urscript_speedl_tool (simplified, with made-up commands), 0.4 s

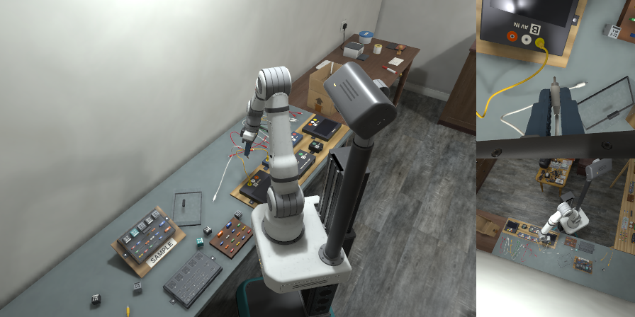R 3 1039 1160, -19 97 -18, -29 -23 -93, 9. Base. Camera 1279, -3 68 73, 100 4 0

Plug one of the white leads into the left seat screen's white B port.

speedl(in_tool([0.102, -0.070, 0.099, 0.04, -0.53, -0.46]), a=5)
rq_move(255)
set_base([0.000, 0.000, 0.000])
